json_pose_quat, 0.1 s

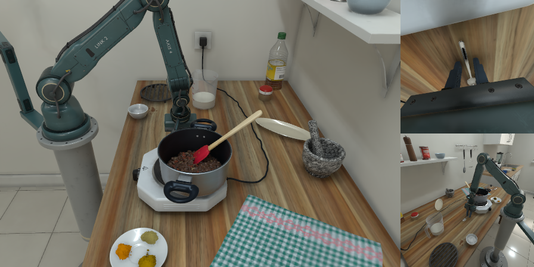R 335 -151 15, 18 19 -97, -71 70 0, 26. Camera -301 -811 678, 61 55 -57, 67 -74 2
{"arm": {"position": [0.335, -0.151, 0.015], "rotation": [0.120, -0.384, 0.914, 0.051], "gripper": 0.026}}

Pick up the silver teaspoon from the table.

{"arm": {"rotation": [0.119, -0.383, 0.914, 0.051]}}
